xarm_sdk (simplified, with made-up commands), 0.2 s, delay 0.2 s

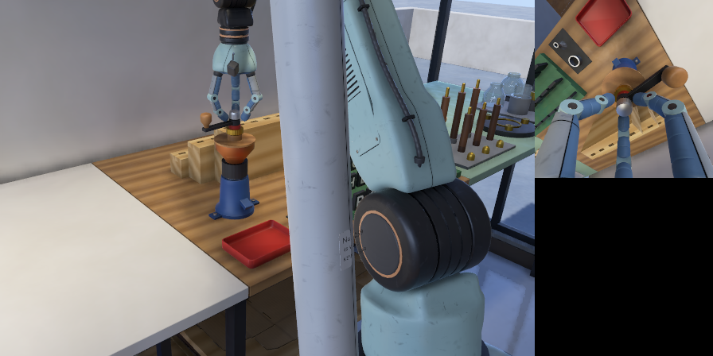R 515 -131 238, 0 -1 -100, 93 38 -1, 31, tips 0 -23 146, 20 12 147, -21 11 146. Base. Camera -306 468 552, 69 -59 -42, -64 -77 3
arm.set_servo_cartesian([514.6, -131.2, 238.2, -179.7, 0.4, 112.1])
arm.set_gripper_position(186)
arm.move_thumb(0.0, -23.4, 146.3)
arm.move_index(20.4, 12.0, 146.8)
arm.move_middle(-20.5, 11.5, 146.3)
base.move(0.0, 0.0, 0.0)

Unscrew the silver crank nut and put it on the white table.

arm.set_servo_cartesian([514.7, -131.1, 238.1, -180.1, 0.4, 56.5])
arm.set_gripper_position(188)
arm.move_thumb(0.0, -23.5, 146.3)
arm.move_index(20.2, 12.0, 146.8)
arm.move_middle(-20.3, 11.2, 146.2)
